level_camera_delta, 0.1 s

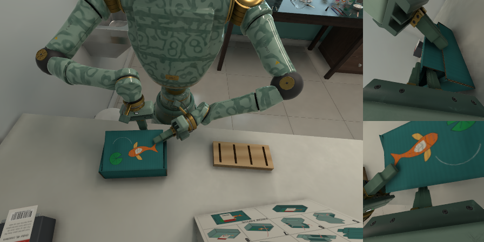R -114 602 374, 17 95 -24, -99 16 -6, 0. L -62 588 324, -84 14 -52, 1 97 26, 18. Base. Camera 682, 4 82 58, 100 -5 0

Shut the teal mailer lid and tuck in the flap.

R499504498500500500501 L507501500500500500499 B500500500
